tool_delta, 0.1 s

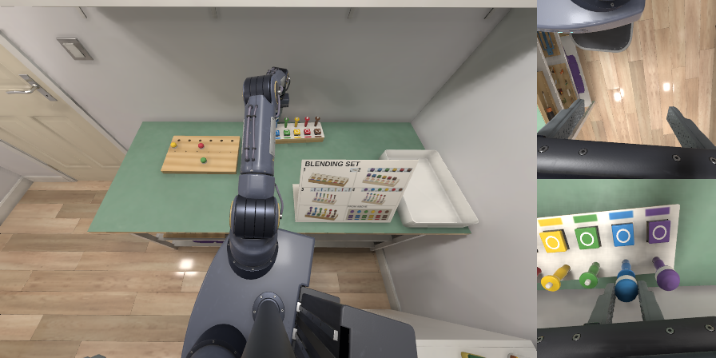R 42 658 779, -1 99 14, -100 0 -5, 29. L -351 479 -191, 0 100 0, -26 0 -97, 110. Base. Head -75 60. Camera 1588, 0 87 50, 100 0 0

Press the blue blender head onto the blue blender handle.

R501500508500500500489 L500500500500500500500 B500500500
